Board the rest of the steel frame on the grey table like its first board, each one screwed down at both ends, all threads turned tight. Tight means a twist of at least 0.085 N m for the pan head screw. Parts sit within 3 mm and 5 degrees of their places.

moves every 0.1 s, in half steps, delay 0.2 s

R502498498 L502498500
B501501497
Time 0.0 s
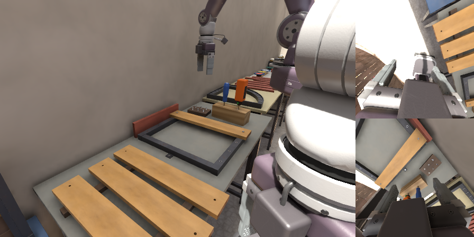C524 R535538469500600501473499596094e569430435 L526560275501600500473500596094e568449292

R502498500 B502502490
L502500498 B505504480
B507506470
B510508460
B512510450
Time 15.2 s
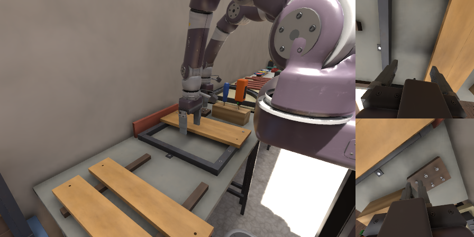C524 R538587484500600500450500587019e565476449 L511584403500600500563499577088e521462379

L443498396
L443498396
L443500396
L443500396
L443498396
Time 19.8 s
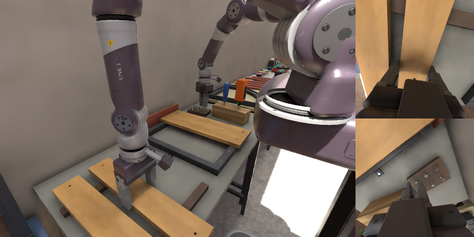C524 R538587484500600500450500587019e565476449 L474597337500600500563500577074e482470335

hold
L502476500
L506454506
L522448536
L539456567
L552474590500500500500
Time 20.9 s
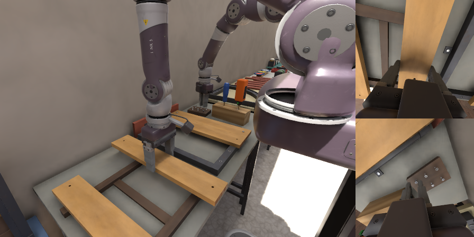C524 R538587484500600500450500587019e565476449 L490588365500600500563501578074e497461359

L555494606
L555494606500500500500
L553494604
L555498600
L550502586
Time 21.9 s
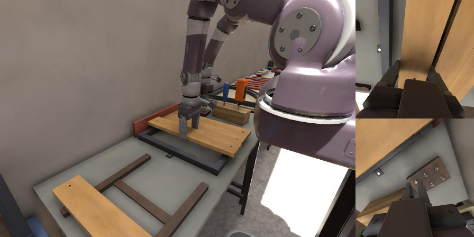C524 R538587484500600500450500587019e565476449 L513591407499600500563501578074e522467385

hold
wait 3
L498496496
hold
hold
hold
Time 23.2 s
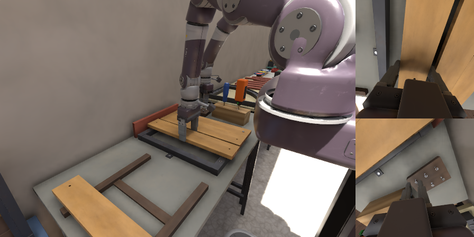C524 R538587484500600500450500587019e565476449 L512594408500600500563500578074e521471386

L496504502502500500510
hold
hold
hold
L502498498500500498500
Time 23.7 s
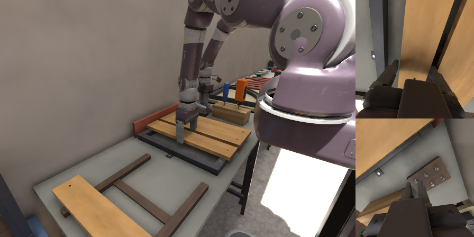C524 R538587484500600500450500587019e565476449 L511595409500600500563500578084e520472386

L502492498509500493500
L502486498517500485500
L500484498523500482500
L500484502523500482500
L505488508517500489500
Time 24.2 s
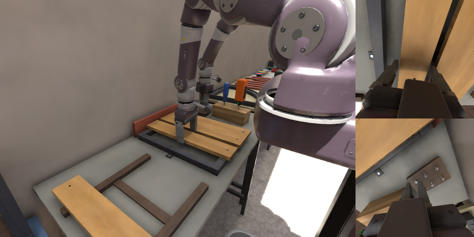C524 R538587484500600500450500587019e565476449 L511593409509599510562486577084e516470383

L513494513
L517498515
L517498515
L513498513
L507500509
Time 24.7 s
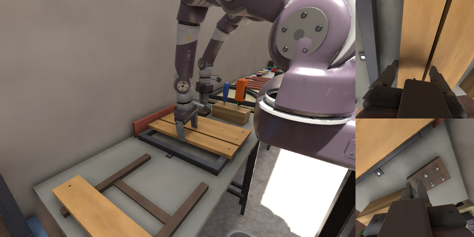C524 R538587484500600500450500587019e565476449 L514592413513598517561478576084e516470382

hold
L502498500
hold
hold
L498490496
L496482494
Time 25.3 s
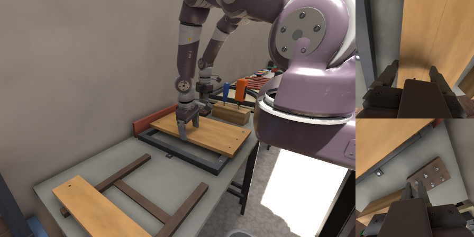C524 R538587484500600500450500587019e565476449 L515592414513598517561478576084e517470383

L497480492496500504500
L497484492489500509500
L499484490481500513500
L495482486477500516504
L478482464481500517500
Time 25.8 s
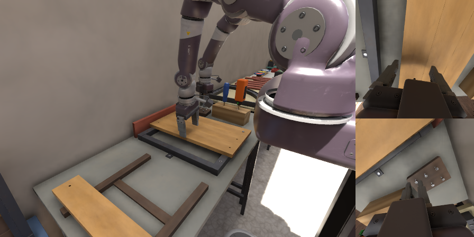C524 R538587484500600500450500587019e565476449 L514588412508599510562487577084e520466383

L463482435489500511500
L452488414
L447494402
L445498400
L447500400498498502500
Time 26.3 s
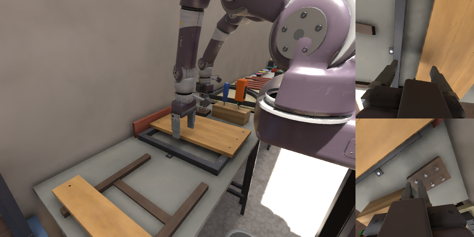C524 R538587484500600500450500587019e565476449 L504585396500600501563499578088e515460377

L447500400
L447498398
L445498400
L445498398
L445498400
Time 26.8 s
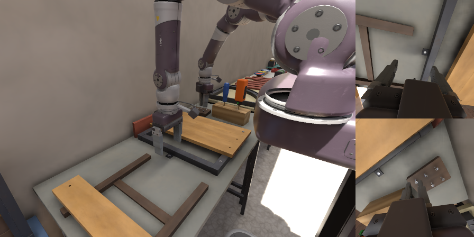C524 R538587484500600500450500587019e565476449 L490585371500600500562500578088e499458362

L443496400
L443496402
L443496402
L443496402
L441496402500498500500
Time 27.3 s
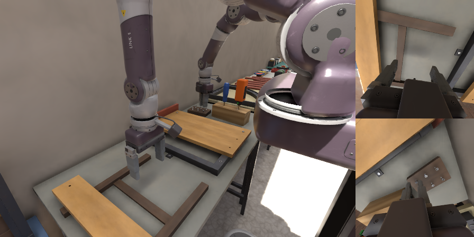C524 R538587484500600500450500587019e565476449 L476585345500600500562500578088e486458341

L443496404
L449500404
L458510417
L467520435
L479526460
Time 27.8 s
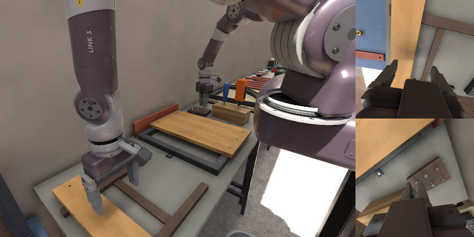C524 R538587484500600500450500587019e565476449 L462585321500600501562499579088e480460320

L491526481
L500516496
hold
hold
L502498498
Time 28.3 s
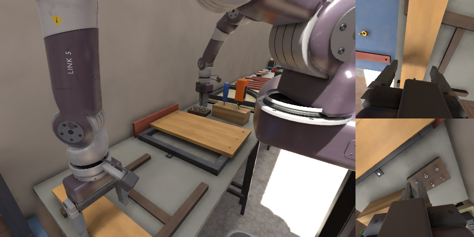C524 R538587484500600500450500587019e565476449 L459591317500600500562500579088e478465316

L502500498
L502512500
L502526500
L504530500
L502526500500498500500
L502516500
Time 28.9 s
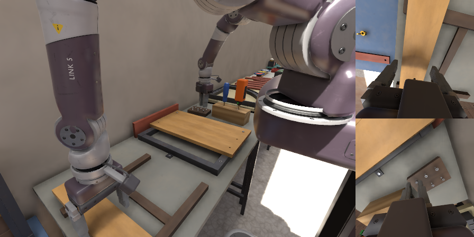C524 R538587484500600500450500587019e565476449 L460594316500600500562500579088e476470316

L502506500500500500500
hold
L502496500500500500460
L502496500500500500460
L502498498500500500460
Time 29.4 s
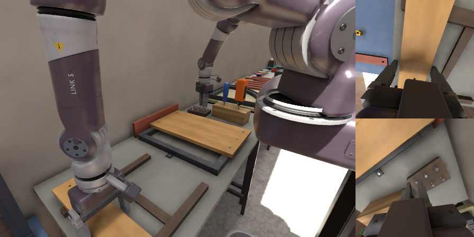C524 R538587484500600500450500587019e565476449 L460598317500600500561500579087e475472316

L502498498500500500490
L502498498500500500490
L502498500500500500490
hold
hold
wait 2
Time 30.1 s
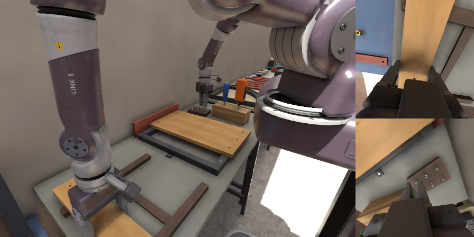C524 R538587484500600500450500587019e565476449 L460597317500600500561500579074e475472316

hold
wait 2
L502498500
hold
hold
L502476500
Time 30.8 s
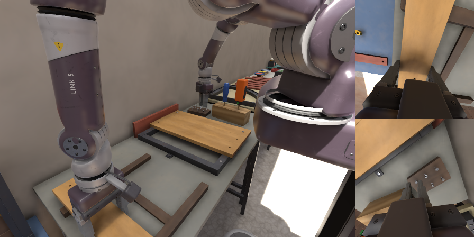C524 R538587484500600500450500587019e565476449 L460597317501600500561500579074e475472316

L506456506
L520448531
L536452561
L546470584
L553488594502502500500
